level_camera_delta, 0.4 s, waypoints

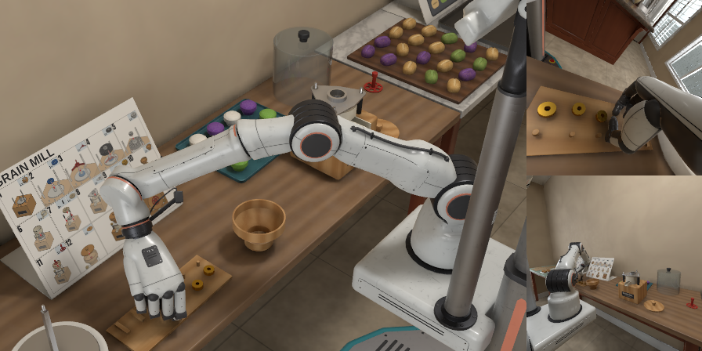R -195 1268 1085, 0 100 0, 49 0 -87, 0, tips 25 51 154, 26 81 156, 9 62 98, -14 57 87, -30 57 79. Base. Camera 1275, 1 63 78, 100 -1 0

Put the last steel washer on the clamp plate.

R500475500t501506497i500494498m500500494r500501494l500502496 B500500500
